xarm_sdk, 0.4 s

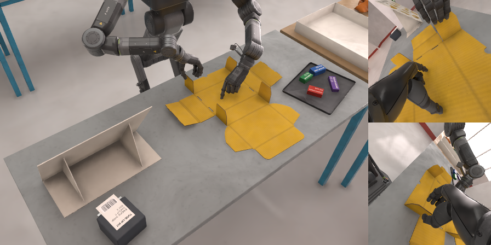R 340 -126 94, 14 0 -99, 0 100 0, 36, tips 15 21 124, 21 73 125, 4 72 125, -13 72 122, -28 75 109. L 469 24 12, 0 0 -100, -14 99 0, 73, tips 15 13 122, 15 -107 123, 6 -43 74, -10 -40 66, -21 -39 60. Base. Camera 1361 -866 1117, -56 39 -73, 56 83 1
right.set_servo_cartesian([339.7, -125.6, 94.3, 179.8, 8.3, -180.0])
right.set_gripper_position(316)
right.move_thumb(15.1, 21.4, 124.0)
right.move_index(20.7, 72.5, 125.4)
right.move_middle(3.8, 71.8, 125.2)
right.move_ring(-12.6, 72.5, 121.9)
right.move_little(-27.6, 74.6, 109.3)
left.set_servo_cartesian([468.5, 24.3, 12.2, 179.9, 0.2, -171.9])
left.set_gripper_position(646)
left.move_thumb(15.4, 13.0, 122.1)
left.move_index(15.3, -106.8, 123.0)
left.move_middle(5.9, -43.2, 73.9)
left.move_ring(-9.8, -40.2, 65.9)
left.move_little(-21.3, -39.1, 60.0)
base.move(0.0, 0.0, 0.0)

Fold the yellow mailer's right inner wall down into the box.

right.set_servo_cartesian([340.0, -125.2, 70.4, 179.7, 8.2, -180.0])
right.set_gripper_position(215)
right.move_thumb(15.1, 25.4, 124.0)
right.move_index(20.6, 64.8, 125.5)
right.move_middle(3.8, 64.0, 125.2)
right.move_ring(-12.6, 62.9, 121.9)
right.move_little(-27.7, 66.7, 109.3)
left.set_servo_cartesian([466.3, 24.3, 0.1, 179.9, -0.2, -172.0])
left.set_gripper_position(516)
left.move_thumb(14.8, 8.3, 123.2)
left.move_index(15.3, -109.4, 122.0)
left.move_middle(6.0, -43.6, 74.7)
left.move_ring(-9.8, -40.2, 65.7)
left.move_little(-21.1, -39.1, 60.1)
base.move(0.0, -0.2, 0.0)
